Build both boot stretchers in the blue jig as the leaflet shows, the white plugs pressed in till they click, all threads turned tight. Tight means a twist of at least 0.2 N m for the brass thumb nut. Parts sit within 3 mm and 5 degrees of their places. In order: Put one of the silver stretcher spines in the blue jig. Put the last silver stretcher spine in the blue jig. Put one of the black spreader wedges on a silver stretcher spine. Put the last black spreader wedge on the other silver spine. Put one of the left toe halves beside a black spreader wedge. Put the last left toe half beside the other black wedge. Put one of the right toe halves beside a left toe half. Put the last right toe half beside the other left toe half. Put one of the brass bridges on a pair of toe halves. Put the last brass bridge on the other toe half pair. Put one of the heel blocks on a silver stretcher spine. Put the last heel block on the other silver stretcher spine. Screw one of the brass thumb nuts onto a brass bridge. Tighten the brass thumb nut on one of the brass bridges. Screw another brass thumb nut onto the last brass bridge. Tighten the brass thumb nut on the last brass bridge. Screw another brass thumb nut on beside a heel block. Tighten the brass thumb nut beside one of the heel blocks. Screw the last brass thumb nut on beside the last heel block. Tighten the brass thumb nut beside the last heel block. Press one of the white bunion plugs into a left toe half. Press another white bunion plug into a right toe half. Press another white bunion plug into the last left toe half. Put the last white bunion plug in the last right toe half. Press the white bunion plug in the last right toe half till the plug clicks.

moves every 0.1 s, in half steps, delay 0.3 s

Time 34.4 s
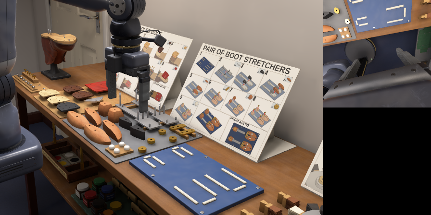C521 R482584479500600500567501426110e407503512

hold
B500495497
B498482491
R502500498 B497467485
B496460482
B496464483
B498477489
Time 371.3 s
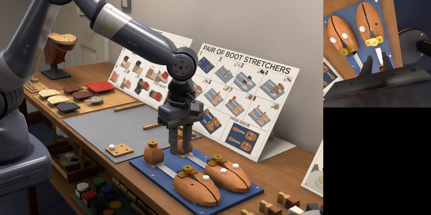C521 R507620493500600499417499444029e438512502

R418498570500502502500
R416500571500502502500
R418502570502504502500
R418506570502504500500
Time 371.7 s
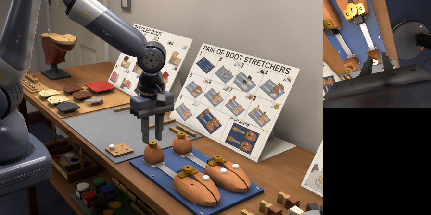C521 R491619506500600500416500446029e425505509

R420516568502504500500
R433540558
R451562545
R472562525
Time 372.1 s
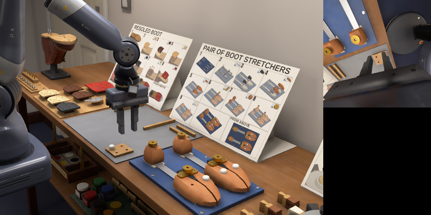C521 R474620522500600500415500448029e413501513

R489544510
R498522502
hold
hold
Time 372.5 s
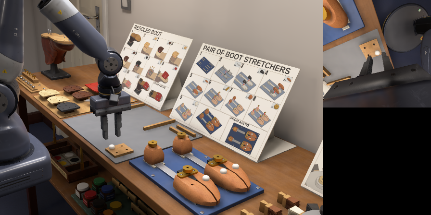C521 R464632530500600500414500448029e419503517

hold
hold
hold
R502500498
hold
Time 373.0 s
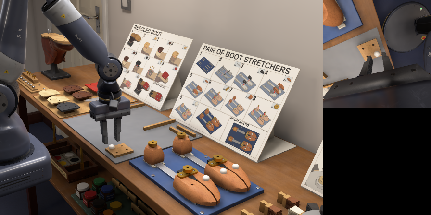C521 R464634530500600500414500448029e420503517

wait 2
R500502500500504500500
R500508498500506500500
R500516498500508500500
R500520500500508500500
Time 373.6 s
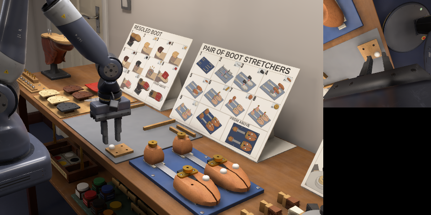C521 R465634530500600500413500450029e420504517

R500518500
R500514500
R500508500
hold
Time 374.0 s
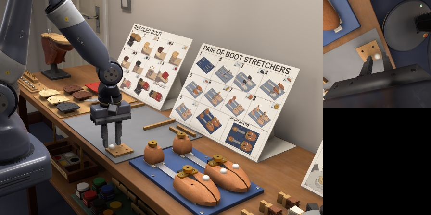C521 R465638530500600500411500454029e424505518

hold
R500498498500500500471
hold
hold
hold
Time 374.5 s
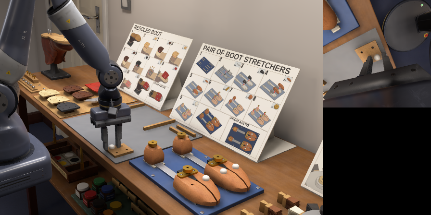C521 R465639530500600500411500454024e425506518

hold
hold
R500486500
R502470498
R510448486
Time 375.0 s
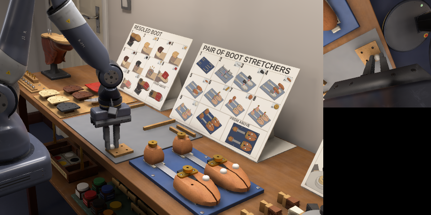C521 R465639529500600500411500454017e425505518

R524438472
R542450450
R560468433
R568482424
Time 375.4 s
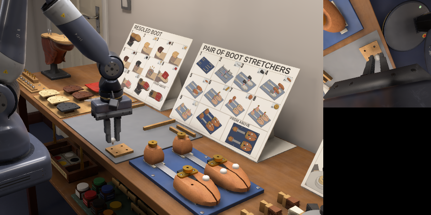C521 R467629527500600500411500453017e417502515

R570492421498500500500
R568498422
R568498422
R568498424
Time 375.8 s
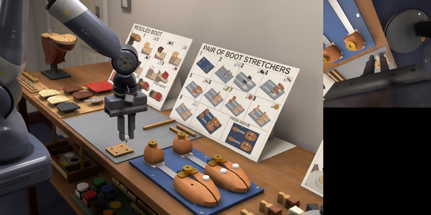C521 R483624509499600501411500453017e423504510

R568498424
R568496422
R568496422
R568496424
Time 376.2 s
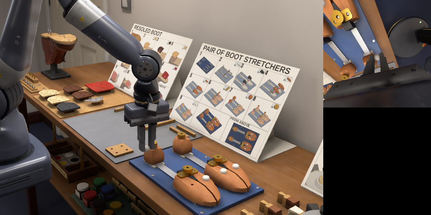C521 R498624492499600501411500453017e433509503

R568498424
R565502426
R560506433
R543512452
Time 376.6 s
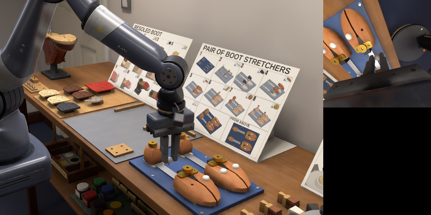C521 R513623475499600501411500454017e444516495

R524516472
R510510488
hold
hold
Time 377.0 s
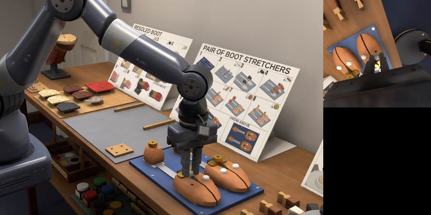C521 R521626466499600501412500453017e451524489

hold
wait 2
R496498503
hold
hold
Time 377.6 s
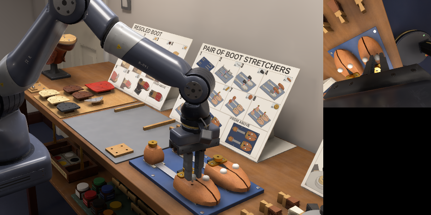C521 R521627466500600500411500453017e452524489

hold
R498502500
R500506500
R500508500
R500508500498500500500
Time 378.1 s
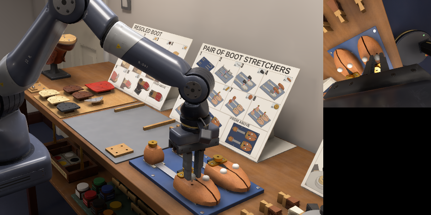C521 R521626466500600500411500453017e452524489

R498508500
R498506500
hold
R498502500
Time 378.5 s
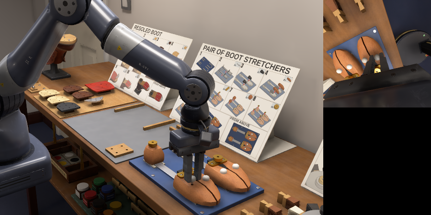C521 R521628466499600500412499453017e452525489

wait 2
R498506500
R498510500
R498514500
R498518500
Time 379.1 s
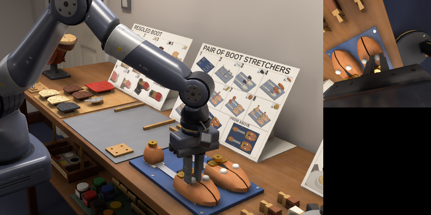C521 R521629466500600499411499453017e453525489

R498518500
R498520500
R498520500
hold
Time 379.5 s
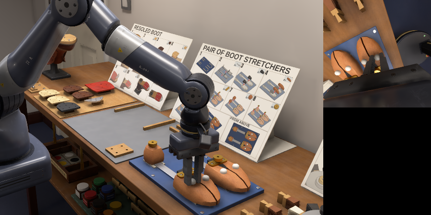C521 R521630466500600499411500453017e453526489

hold
R498514500
R498510500
R498504500
R498500500
R498498500
hold
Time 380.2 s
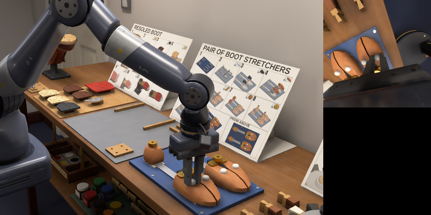C521 R521630466500600499411499453017e453526489

hold
R498500500500500500510
hold
hold
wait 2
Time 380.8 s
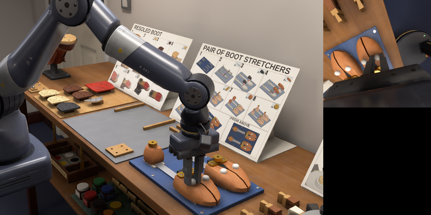C521 R521630466499600500411499453022e453526489

hold
R500490500
R500482500
R498480500
R496482503
hold
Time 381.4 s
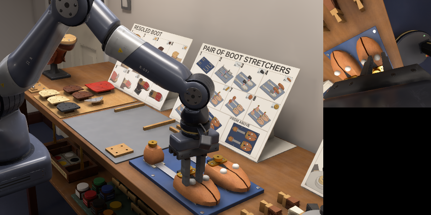C521 R521629466499600500411499453027e452525489

hold
R500498500500500500473
hold
hold
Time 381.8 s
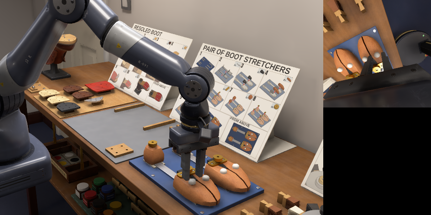C521 R521626467499600499412499453027e451524489

R498500500
hold
hold
hold
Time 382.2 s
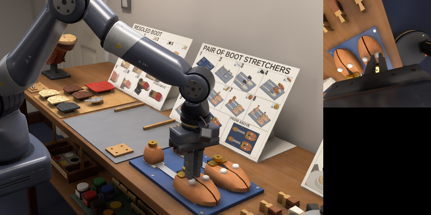C521 R521626467499600500412499453000e452524489

hold
R498502500
R500508500
R500512500
R498512500
R498514500
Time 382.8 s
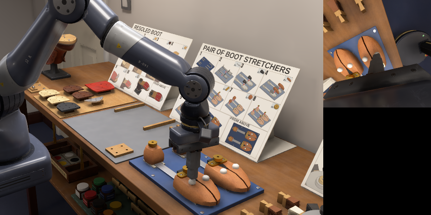C521 R521627466499600499412499453000e452524489

R498518500
R498524500
R496526501502500502500
hold
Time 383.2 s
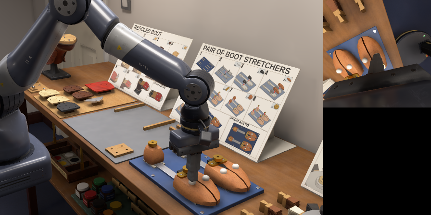C521 R521628466500600499411500453000e452525489

R498518500
hold
hold
R498506500
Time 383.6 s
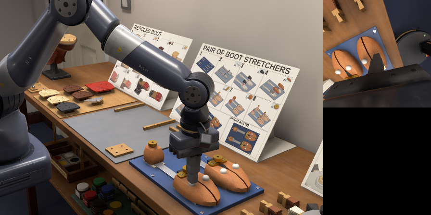C521 R521629466500600500412500453000e453525489

R496496501500500500530
R496484501
R498476500
R500482502
hold
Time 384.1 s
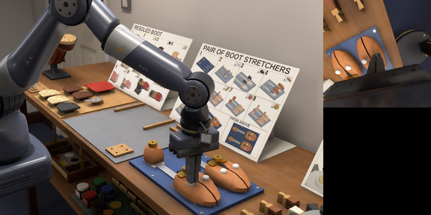C521 R521627466500600500412500453016e452525489

hold
hold
R498484500500500500540
R498464500500500500540
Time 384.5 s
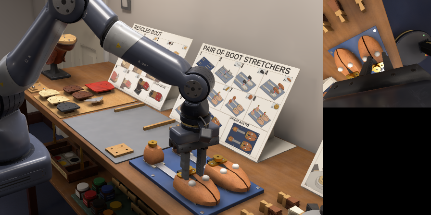C521 R521626467500600500412500453030e451524489

R498438500500500500540
R498420500500500500536
R498410500
R498414500
R498432500
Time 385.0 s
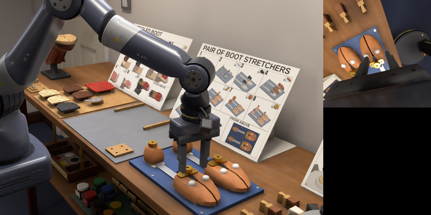C521 R521616467500600500412500453058e447520491

R498456500
R498478500
hold
hold
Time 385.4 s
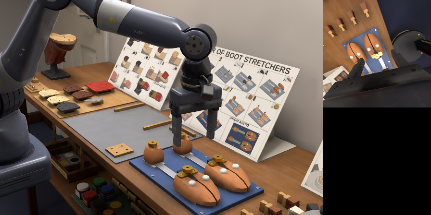C521 R521600467500600500412500453080e443517492

hold
hold
hold
hold
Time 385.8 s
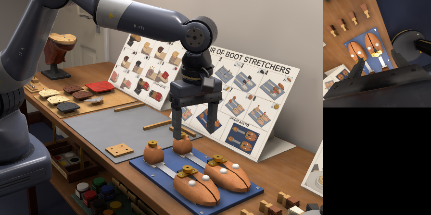C521 R521598466500600500412500453080e443517492

hold
hold
hold
hold
